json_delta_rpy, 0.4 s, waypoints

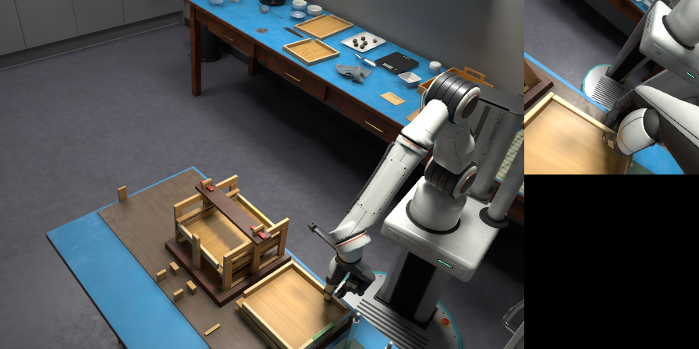R 457 -112 62, 36 -8 -93, -91 17 -37, 6, tips 22 52 176, 34 80 177, 8 80 177, -14 58 83, -29 54 77. Base. Camera 1330 203 1255, -63 -43 -65, -61 79 7

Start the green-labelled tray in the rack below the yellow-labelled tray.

{"arm": {"position": {"x": -54.1, "y": 7.6, "z": 131.2}, "rotation": {"roll": -3.0, "pitch": -0.1, "yaw": 5.6}, "grip": 0.00, "thumb": {"thumb_x": 3.9, "thumb_y": 34.1, "thumb_z": -15.0}, "index": {"index_x": -3.8, "index_y": -17.3, "index_z": -7.0}, "middle": {"middle_x": -0.8, "middle_y": -16.0, "middle_z": -7.9}, "ring": {"ring_x": -0.2, "ring_y": 0.4, "ring_z": -0.3}, "little": {"little_x": 0.8, "little_y": 0.3, "little_z": 0.2}}, "base": {"forward": 0.0, "left": -0.1, "turn_left": 0.0}}
